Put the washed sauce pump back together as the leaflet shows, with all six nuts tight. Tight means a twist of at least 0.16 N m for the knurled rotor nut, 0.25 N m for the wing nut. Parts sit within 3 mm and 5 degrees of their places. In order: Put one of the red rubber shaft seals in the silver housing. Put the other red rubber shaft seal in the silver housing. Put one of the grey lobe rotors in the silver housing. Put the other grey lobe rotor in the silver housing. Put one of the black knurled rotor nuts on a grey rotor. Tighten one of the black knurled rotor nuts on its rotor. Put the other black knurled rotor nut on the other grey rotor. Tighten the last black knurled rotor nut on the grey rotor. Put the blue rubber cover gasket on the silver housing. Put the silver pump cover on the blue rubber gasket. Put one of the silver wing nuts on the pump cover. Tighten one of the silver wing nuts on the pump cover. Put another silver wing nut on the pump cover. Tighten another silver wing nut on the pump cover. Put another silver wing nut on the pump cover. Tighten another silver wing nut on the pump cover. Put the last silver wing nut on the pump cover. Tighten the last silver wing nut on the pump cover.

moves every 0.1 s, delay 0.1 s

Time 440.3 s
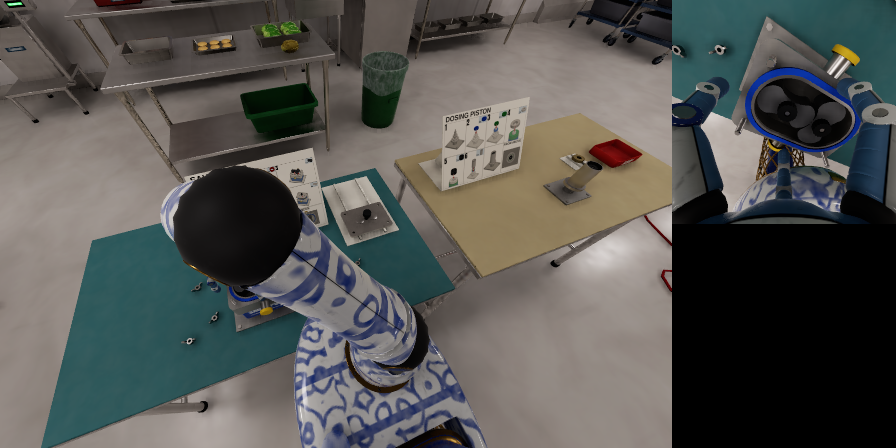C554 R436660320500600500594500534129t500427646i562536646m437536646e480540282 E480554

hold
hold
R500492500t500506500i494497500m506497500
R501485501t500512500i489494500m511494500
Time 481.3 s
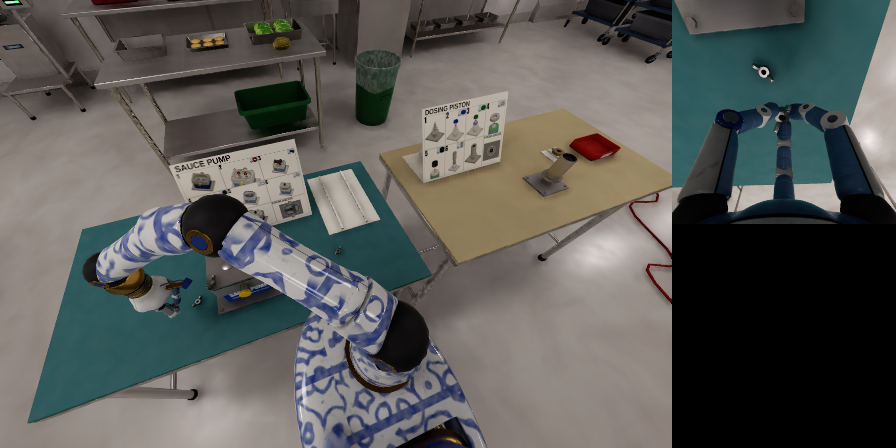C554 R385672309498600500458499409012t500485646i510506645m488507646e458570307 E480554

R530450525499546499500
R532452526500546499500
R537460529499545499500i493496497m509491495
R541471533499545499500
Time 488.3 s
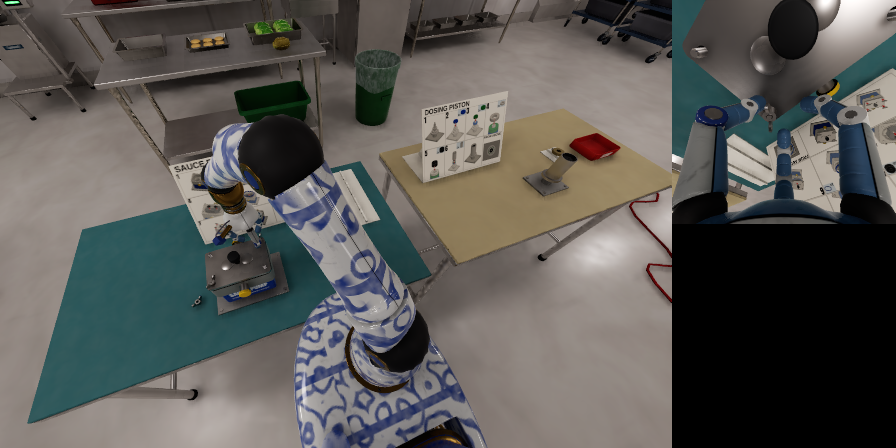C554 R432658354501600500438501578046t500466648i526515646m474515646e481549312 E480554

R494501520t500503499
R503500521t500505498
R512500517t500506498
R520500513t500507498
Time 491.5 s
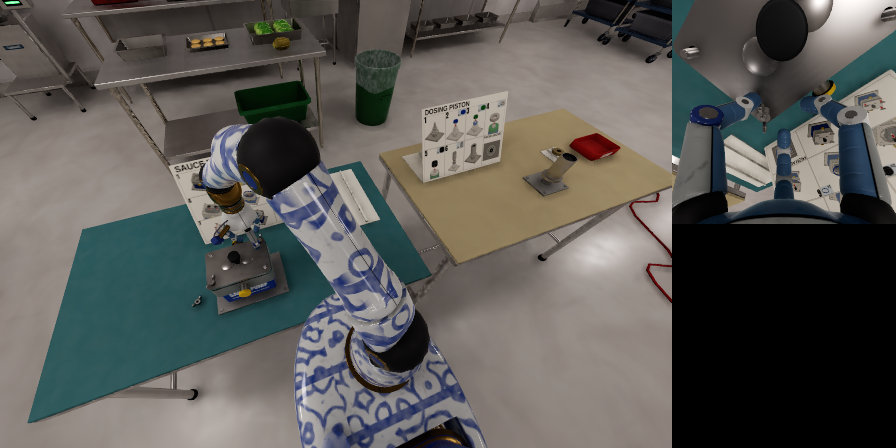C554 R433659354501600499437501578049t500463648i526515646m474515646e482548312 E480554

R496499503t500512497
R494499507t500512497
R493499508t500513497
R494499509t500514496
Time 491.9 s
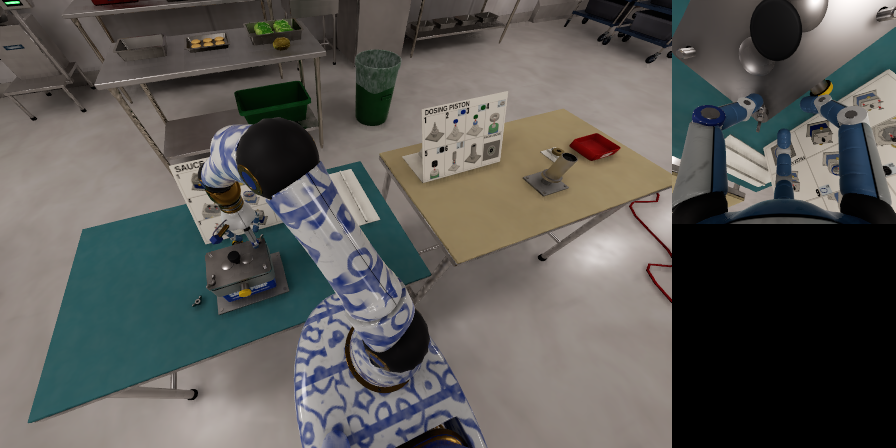C554 R432659355501600499438501578048t500464648i526515646m474515646e481549313 E480554

R495499510t500515496
R496499511t500516495
R498499512t500517495
R500499513t500519494
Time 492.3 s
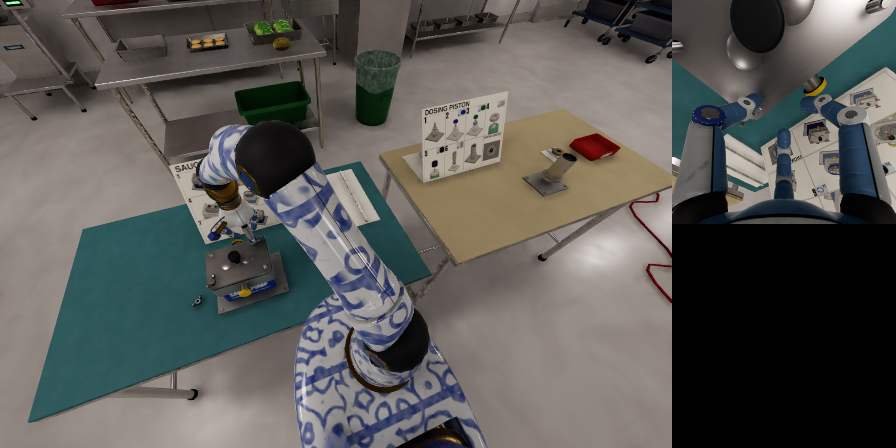C554 R430659358501600499438501578049t500463648i526515646m474515646e480551315 E480554

R502499516501507501500t500521494
R505499518501515500500t500522493
R506499516502512500500t500523493
Rt500525492
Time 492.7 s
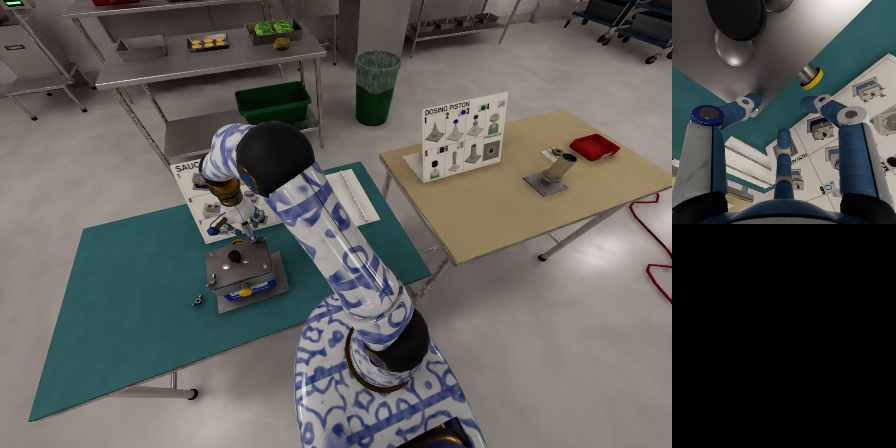C554 R431659360500600498450502587049t500462648i526515646m474515646e480551315 E480554

Rt500527491
Rt500528490
Rt500529490
R503499511t500520493i499500500m501499500
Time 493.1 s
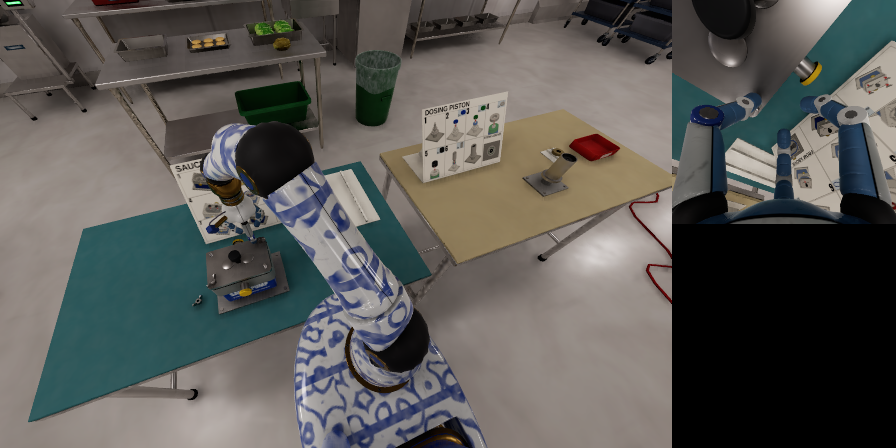C554 R431659361500600499452501588049t500463648i526515646m474515646e480551315 E480554

R502499502t500508497i496498500m504498500
R500499491t500505498
R499495490t500503499i499500500m501500500
R499489494t500506499i495497498m504497498
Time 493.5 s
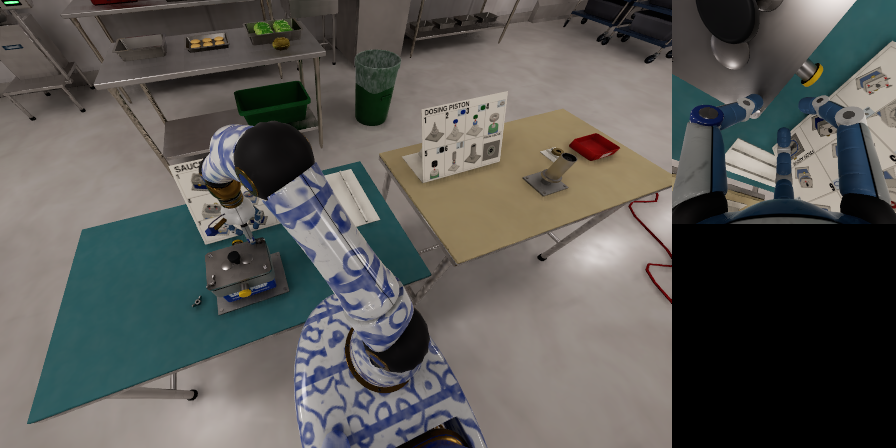C554 R431659357500600500452500588042t500467646i523513646m477513646e481549312 E480554

R498482497500498500500t500511497i488493495m512493495
R495477496499497500500t500500501i500500501m500500501
R482476485500493500500t500501501i503502502m497502502
R467480473500487500500t500498501i504502502m496502502
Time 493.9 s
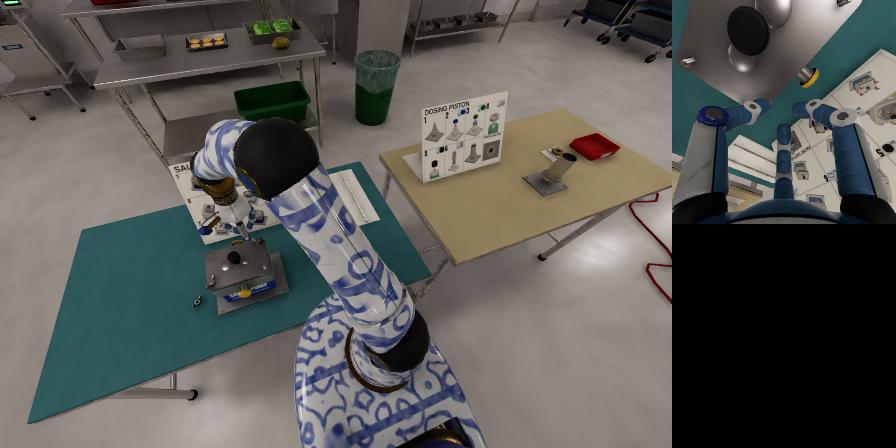C554 R428650355500600500448500586031t500472646i518510645m482511645e482547308 E480554

R458488466500484499500t500506498i494496497m507496497
R455498463500485499500t500503500i501501500m499500500
R455506463500485500500t500503500i497498499m503498499
R456512463499485501500t500498501i505503502m496503502
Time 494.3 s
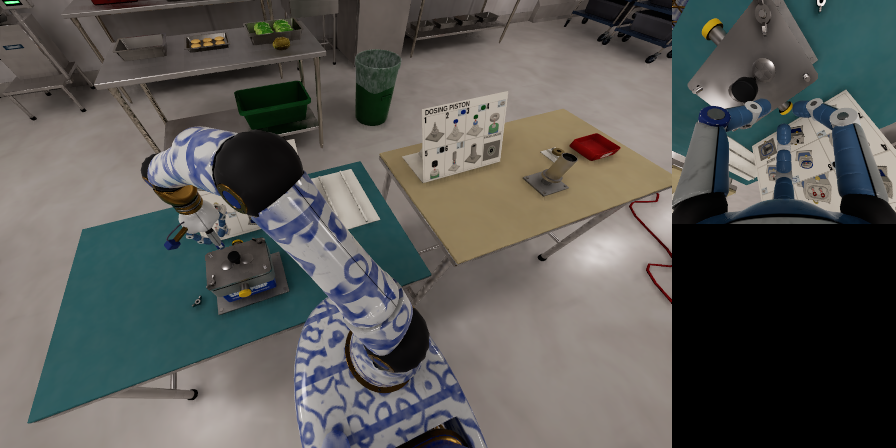C554 R410646339501600500430500571029t500475646i518511645m482510645e473551304 E480554

R459521466499485501500t500500501
R462531469500484501500
R469541475500484501500
R478549482500484501500
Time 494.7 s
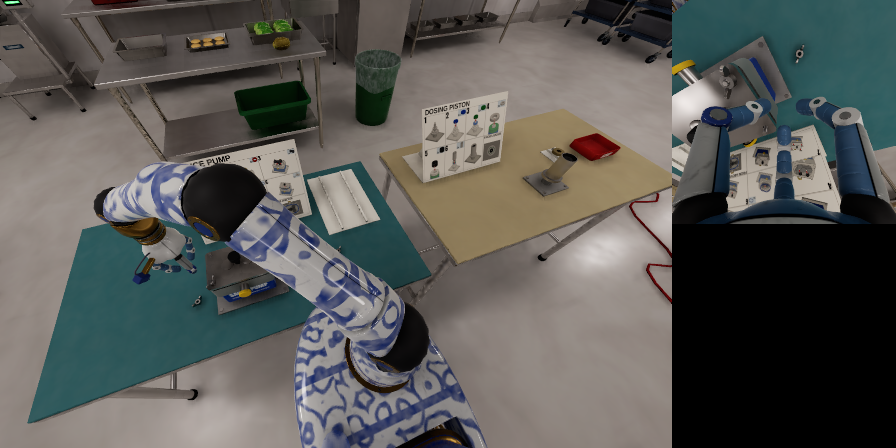C554 R392657325501600500415501552034t500475647i522513646m479513646e461563302 E480554

R484553487500485501500m499500500
R488554490500486501500
R491546492500488501500
R494534495500491501500
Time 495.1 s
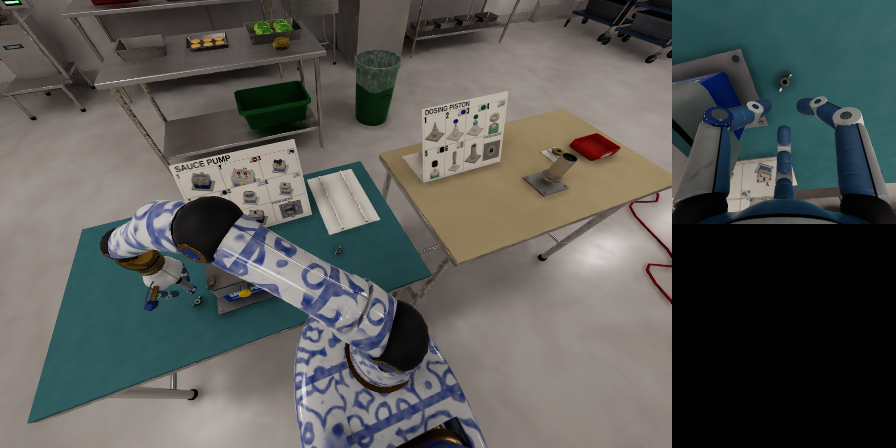C554 R386681319501600499405501532034t500475647i522513647m478513646e452577303 E480554

R497519498500495501500
R499506500
R501501500
hold
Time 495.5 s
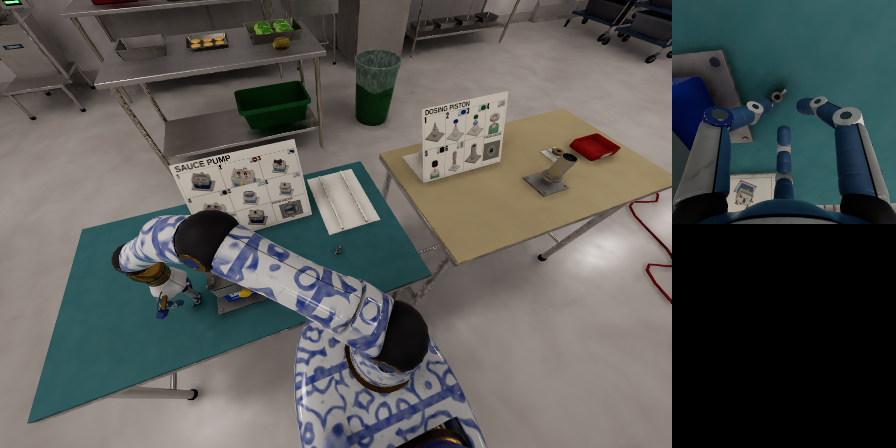C554 R384688318500600499403501526034t500475647i522513647m478513646e451581303 E480554

hold
R502503500500503500500
R505508499501507500500
R506515499501510501500
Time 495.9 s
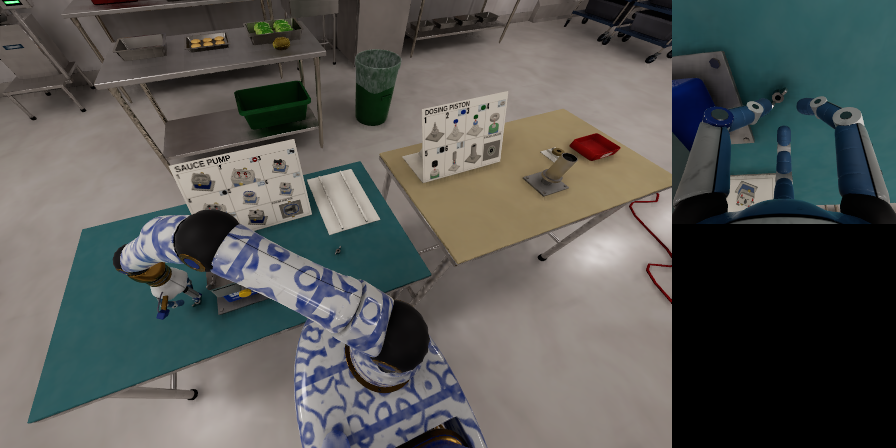C554 R385689318500600500404500529034t500475647i522513647m478513646e451581303 E480554

R505520499500511501500
R504518500500508500500
R502513500
R500507499
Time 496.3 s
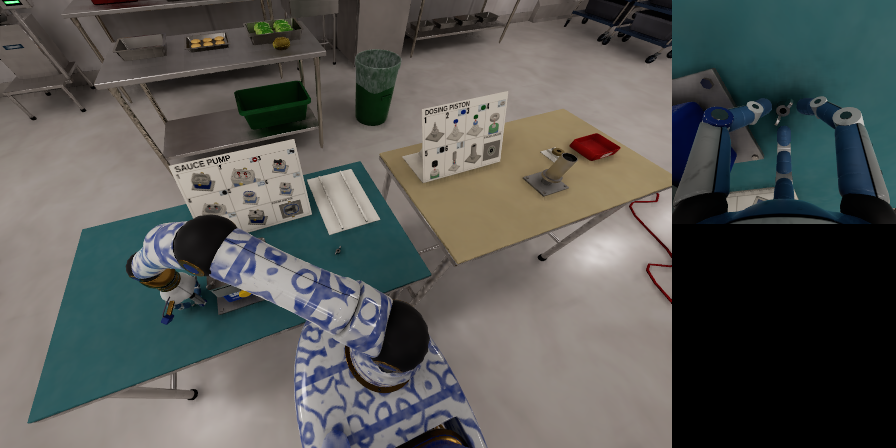C554 R387696317500600500409500542034t500475647i522513647m478513646e449584302 E480554

R500502500
hold
hold
Rt500505500i496498500m504498500
hold
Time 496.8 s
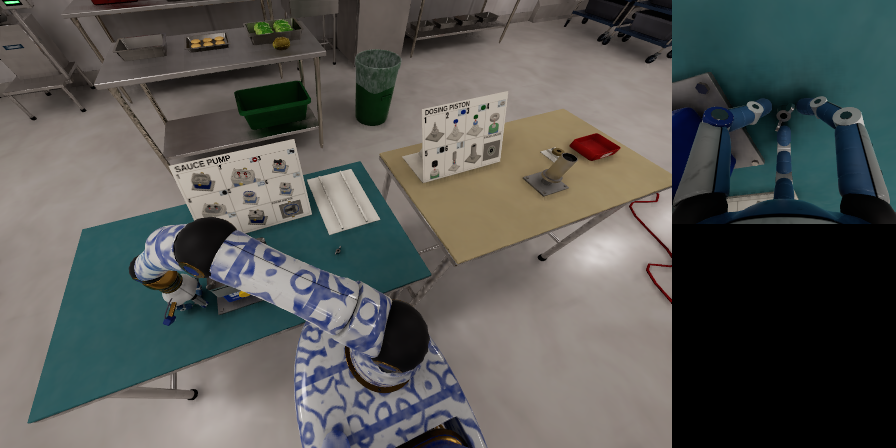C554 R387697317500600500409500542033t500476647i521512647m479512647e449584303 E480554

Rt500505500i496498500m504498500
Rt500505500i496498500m504497500
Rt500505500i496498500m504497500
Rt500505500i496497500m504497500
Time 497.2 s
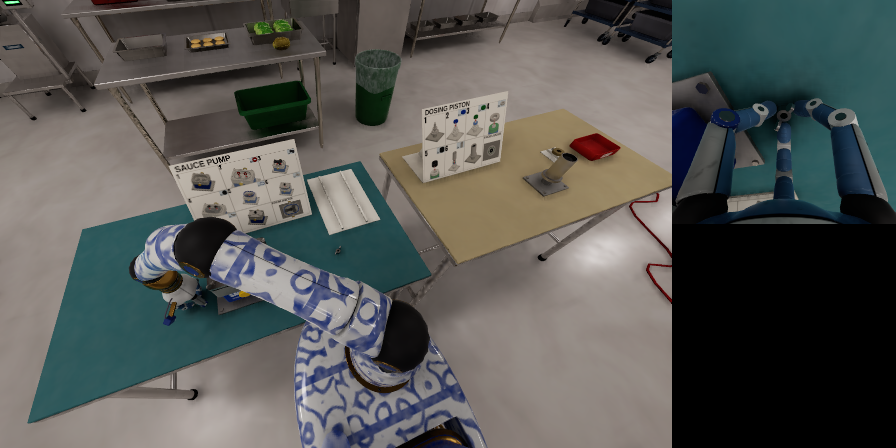C554 R387697317500600500409500542020t500483647i516510647m484509647e449584303 E480554

Rt500505500i496497500m504498500
Rt500500499i496497500m502499500
Ri495497500m500500499
Rt500500499i494497499
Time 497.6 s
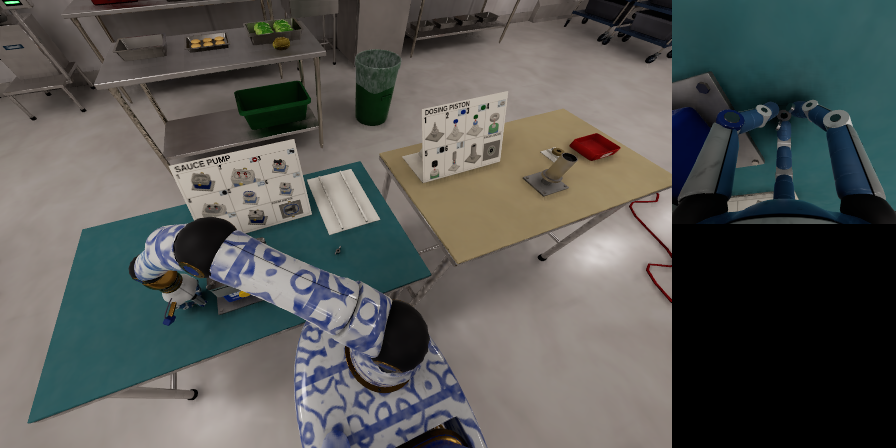C554 R386697317500600500409500541016t500483647i513508647m486508647e449584303 E480554

Ri494497500
Ri498498499m502499500
Rt500505498i496497497m507496497
Rt500508497i493495495m511493495
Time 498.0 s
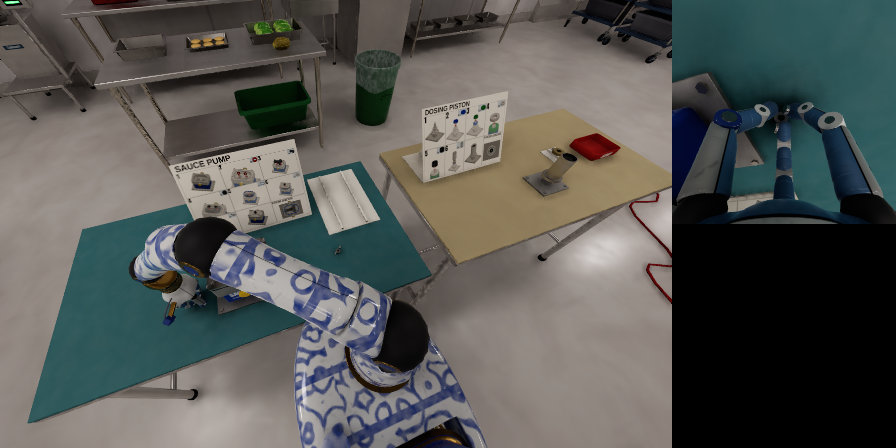C554 R387697317500600500409500541013t500484646i510506647m486508646e449584303 E480554

Rt500509496i491494494m511493494
Ri491495495
Rm509493495
hold
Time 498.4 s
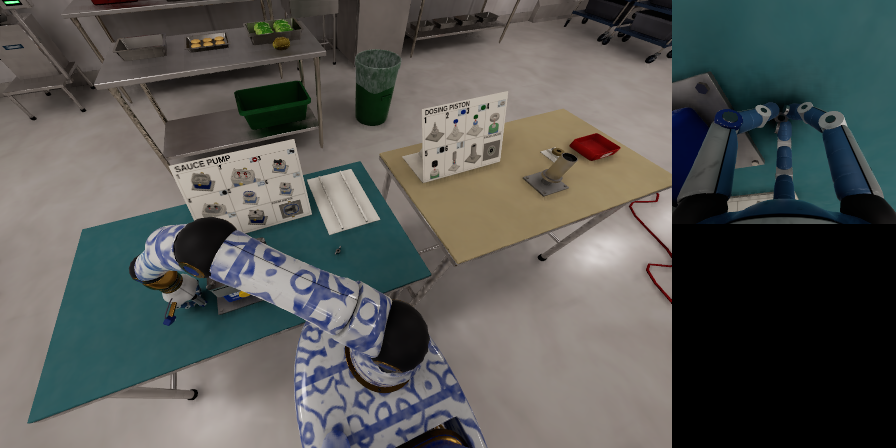C554 R387698317500600500409500542011t500485646i510505646m487508646e449584303 E480554

hold
R500493500
R500485500500498500500
R502474500500487500500
R504464501500475500500
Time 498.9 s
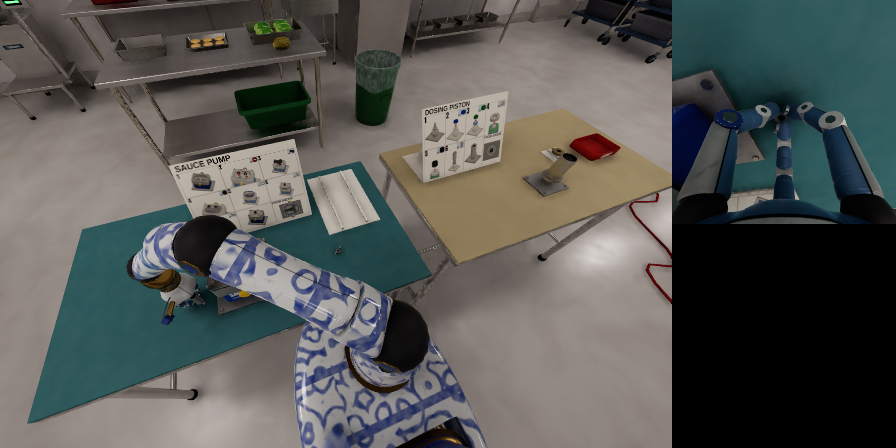C554 R387693317500600500407500538011t500485646i509505646m487508646e451580303 E480554

R507454502500466499500
R508446501500459499500i492496496m509492494
R509444502500456499500
R512446503500456499500
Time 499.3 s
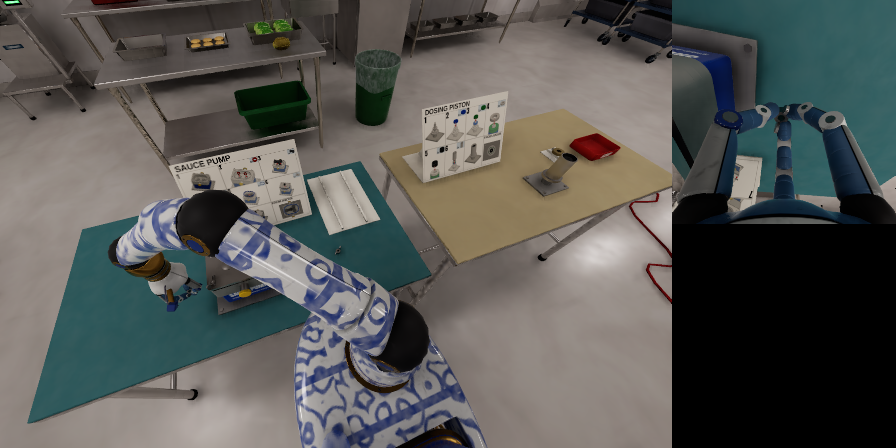C554 R390672318499600501401499483011t500485646i509505646m487507646e461565306 E480554

R521451504500457499500
R531457507500456499500
R542468509500456498500
R550478511499456498500
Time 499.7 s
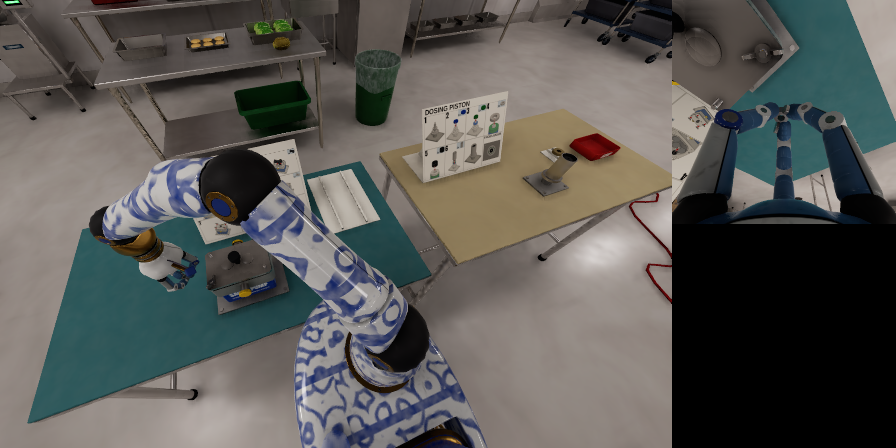C554 R401651320498600501434500425011t500485646i509505646m487507646e476551309 E480554

R553485512499456498500
R555490512500456499500
R556495512500456499500
R555500512500456498500e537484496
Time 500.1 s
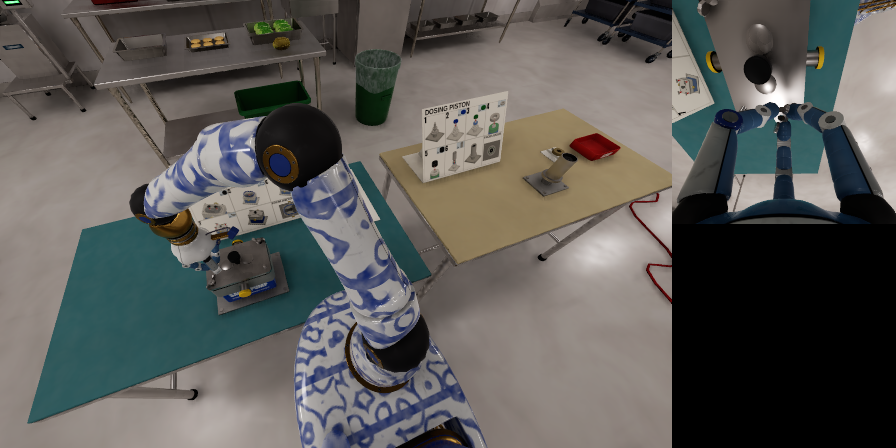C554 R424646326498600501495501400011t500485646i509505646m487507646e496540311 E480554

R553508511500457498500
R547514510499461498500i493496497m509491495
R533517507499472498500
R517517503500484499500
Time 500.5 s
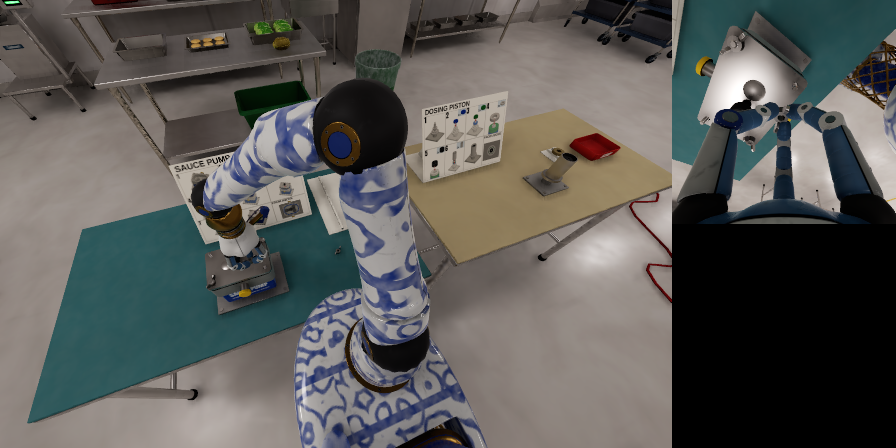C554 R445650330499600500554501416011t500485646i509505646m487507646e507537311 E480554

R506510501500493500500
R501503501
hold
hold
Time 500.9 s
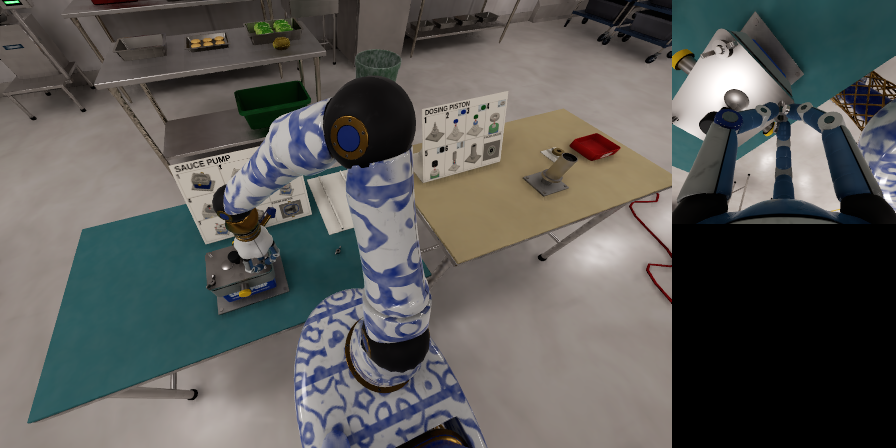C554 R448654331499600500562501421011t500485646i509505646m487507646e508538312 E480554

R500502500
R500504500500500499500
R499505500
R499505500i494497496m510491493
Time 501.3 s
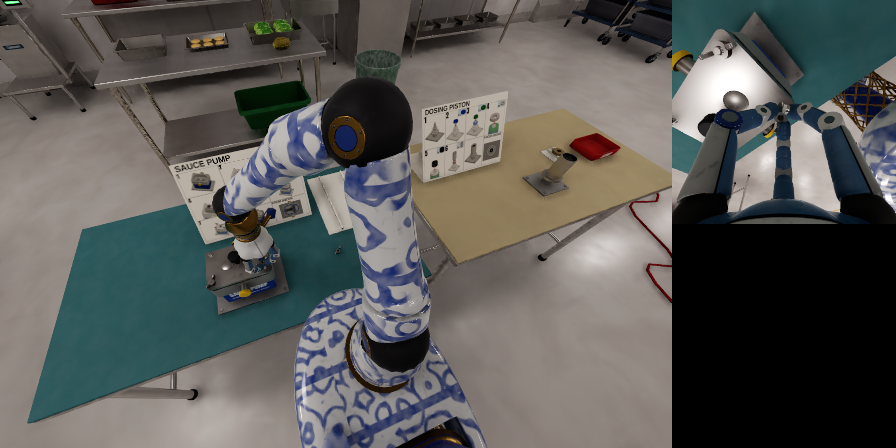C554 R448655331500600500562500421011t500485646i509505646m487507646e507539313 E480554

R500504500
R500503500
R500502500
Rt499507496i497498498m508493495
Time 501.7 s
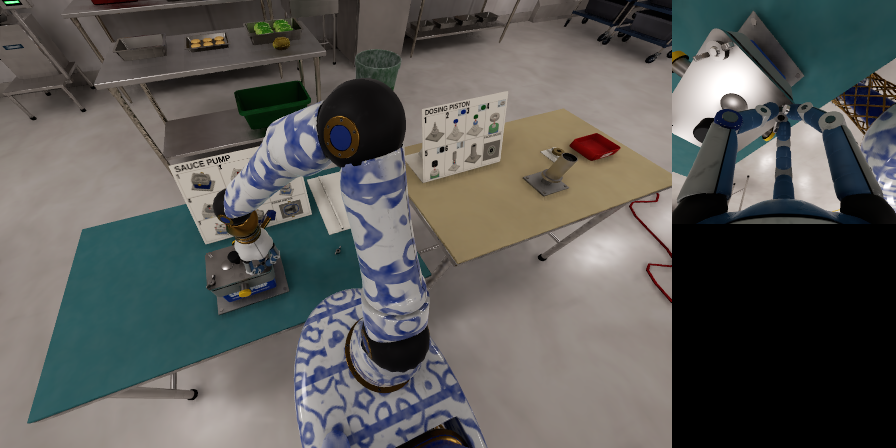C554 R448657331500600500562500421011t500485646i509505646m487507646e506539314 E480554

Rt499506497i498498499m506494496
hold
R500500500m507493496
R500502500
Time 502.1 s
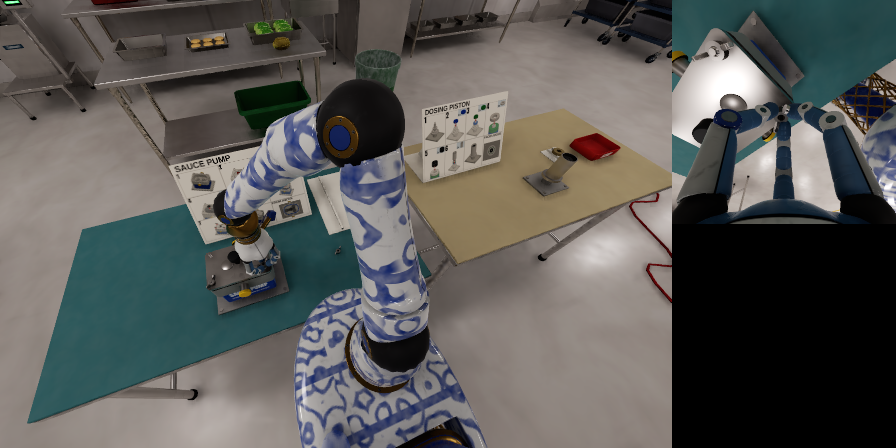C554 R448657331500600500562500421012t500484646i510505646m487507646e506539314 E480554

R500504500
R500505500
R501505500
R501503500
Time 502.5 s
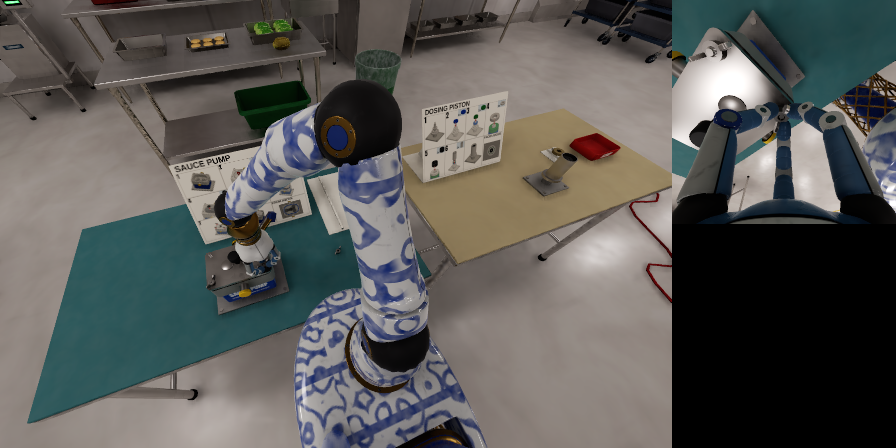C554 R448659331500600500562500421012t500484646i510506646m487507646e505540315 E480554

hold
Rt499508496i496497498m508492495
Rt499509496i495497497m509491494
Rt500507497i496497498m507493496
R500501500t500502499i499499500m503498499
Rt500499500i501500500m499500500
Rt500498500i501501500m499501500
Rt500498500i502501500m498501500
Rt500498500i503502500m498501500
Rt500495500i507504500m495503500
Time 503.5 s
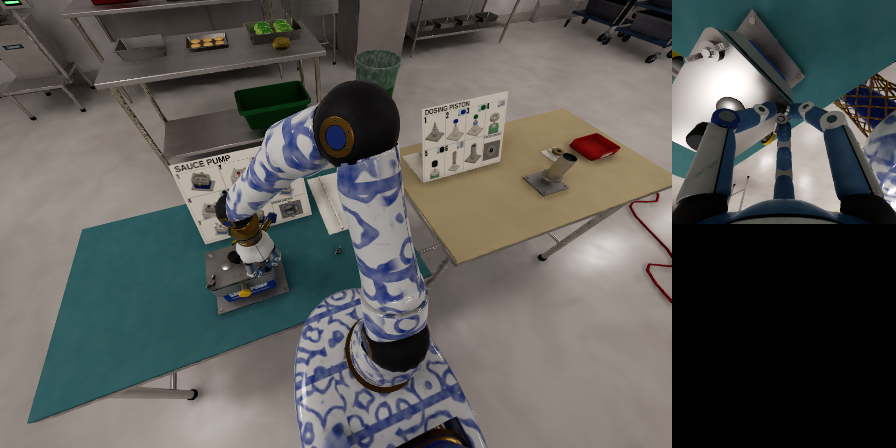C554 R448659331500600500562500421016t500482646i511506646m485509646e505540316 E480554

R500500500t500489500i513507500m489506500
Rt500490500i512507500
hold
hold
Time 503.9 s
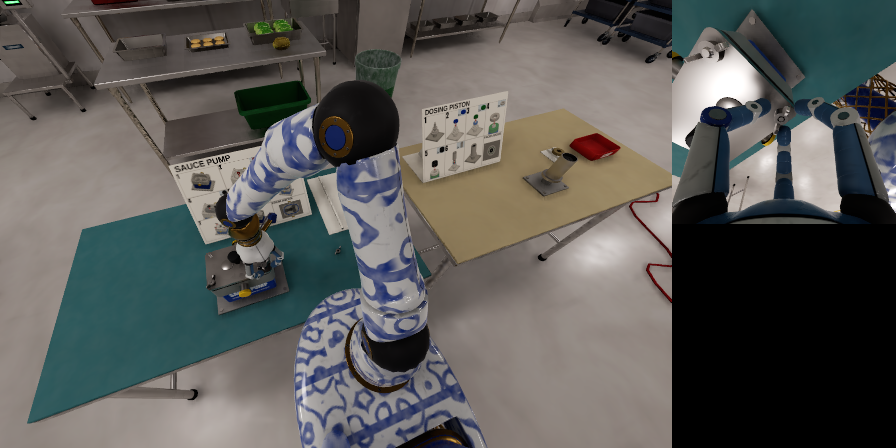C554 R448659331500600500562500421039t500472646i523513646m476514646e505540316 E480554

hold
R501499500
R504497498
R509495495
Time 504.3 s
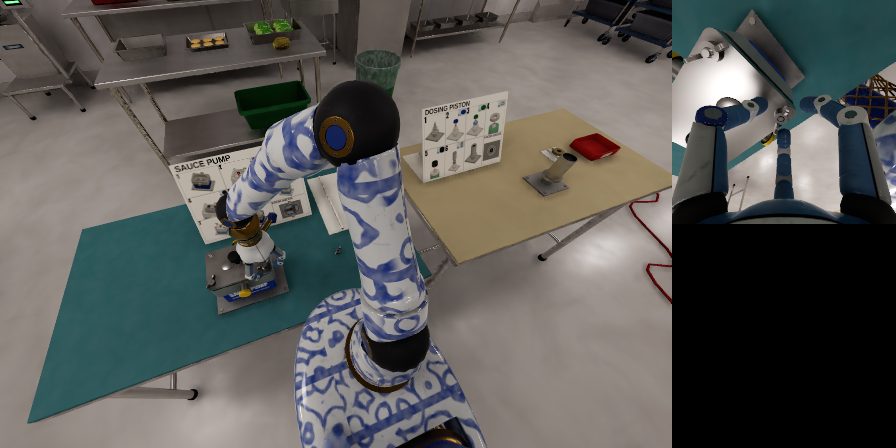C554 R449659331500600500562500421043t500470646i525514646m474515646e506540315 E480554

R515496496
R519498497
R517499492
R512500484t500501500
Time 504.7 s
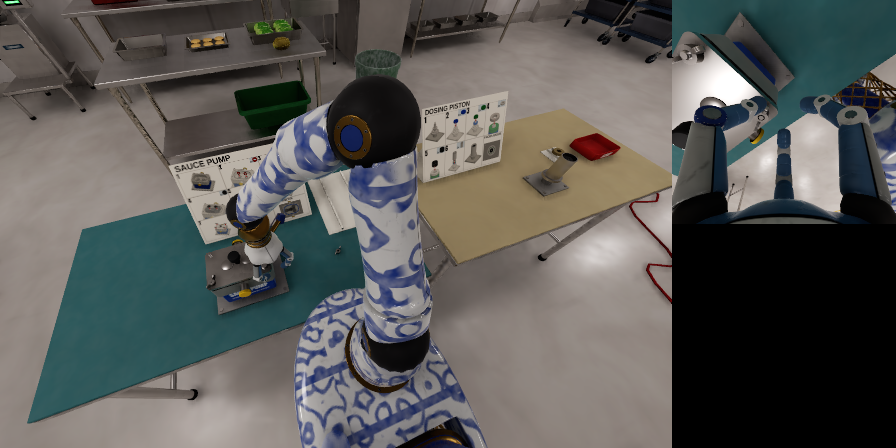C554 R456658328500600500562501421045t500468647i525514646m474515646e510536310 E480554

R503500480t500503500
R495500480
R486500485t500505499
R480500491t500505499
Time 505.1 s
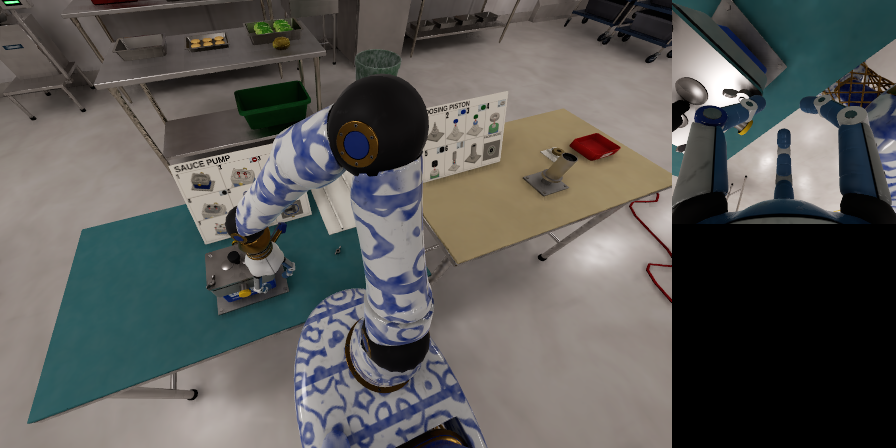C554 R454658321500600501561500421043t500470647i525515646m474515646e508535307 E480554

R479500501
R481501511
R488501518t500497501
R497501521t500495501
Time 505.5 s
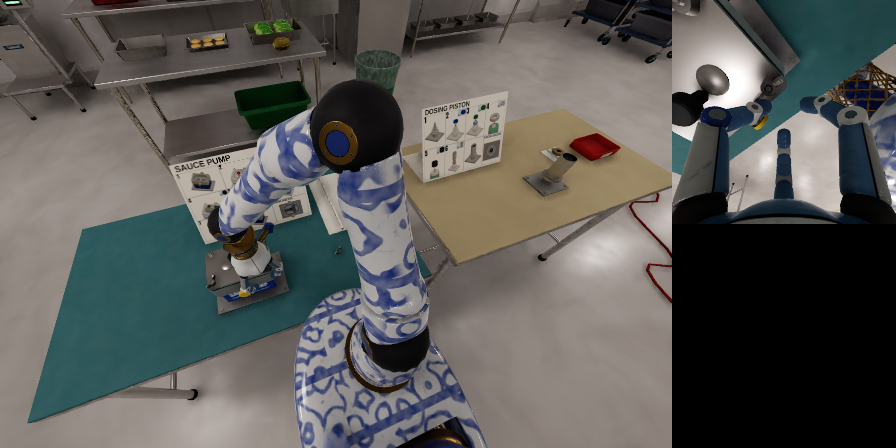C554 R447658324500600500562500421040t500475645i525515646m474515646e504539312 E480554

R507500519t500494501
R515500515t500494501
R520500507t500495501
R521500498t500497501
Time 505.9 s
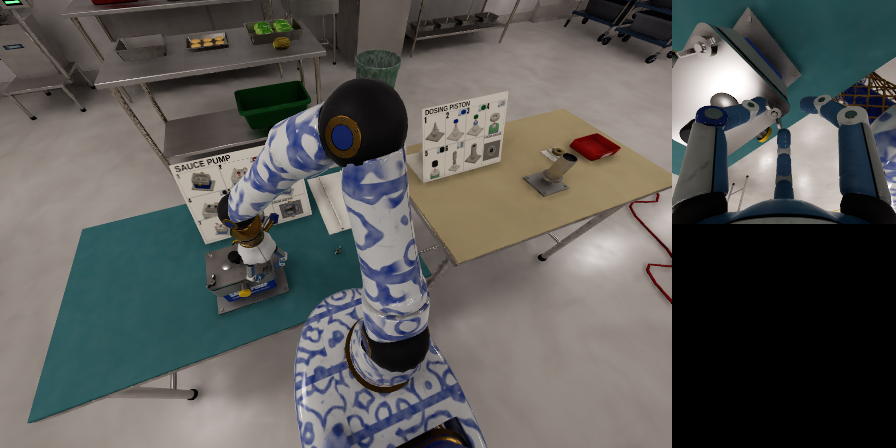C554 R452658330500600500562500422045t500468647i525515646m474515646e508538313 E480554

R518500489
R512500482t500502500
R502500480t500504499
R493500480t500506499
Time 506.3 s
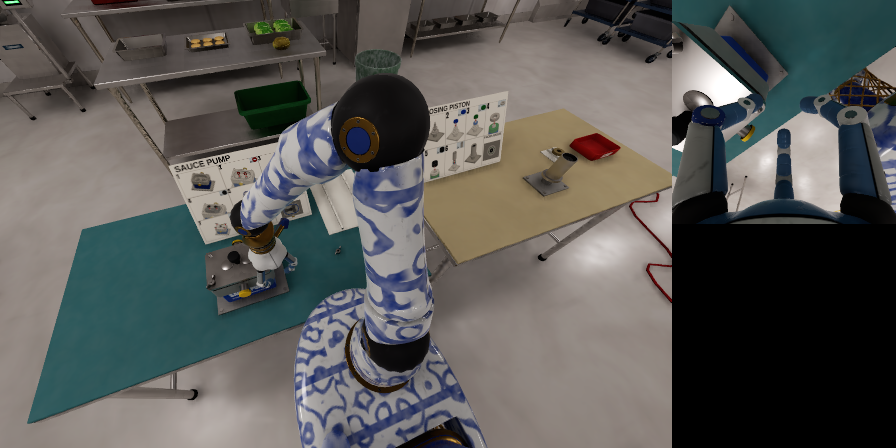C554 R457658324500600501562501421047t500464648i525515646m474515646e510535308 E480554

R485500486t500507498
R478500493t500505499
R478500503
R482500512
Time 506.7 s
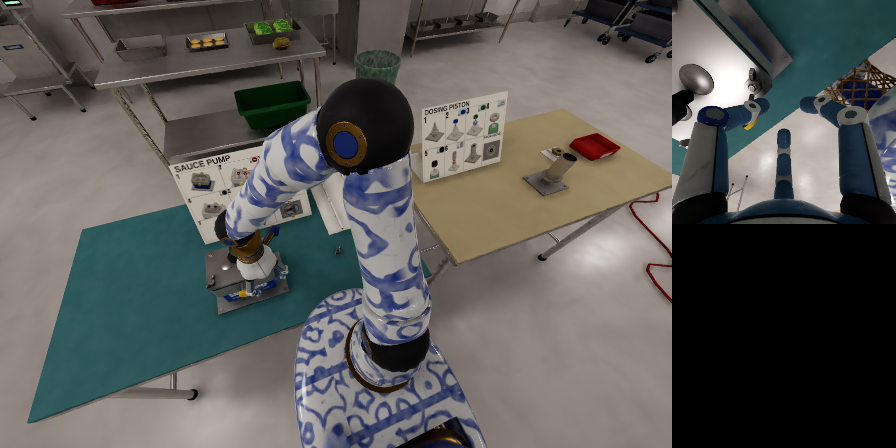C554 R449658321500600500562500421041t500474646i525515646m474515646e505537310 E480554

R490501518t500497501
R499501521t500496501
R509500519t500495501
R516500514t500495501
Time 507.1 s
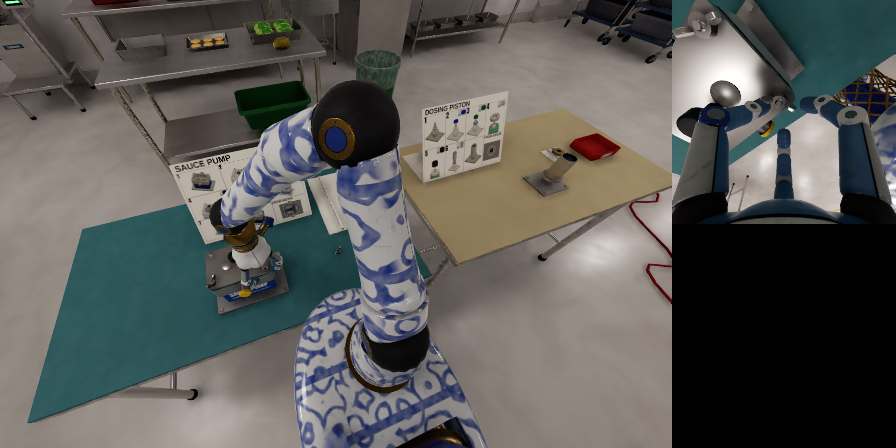C554 R448658328500600500562500421042t500473646i525515646m474515646e506539314 E480554

R520500505t500495501
R521500496
R517500487
R510500482t500502500
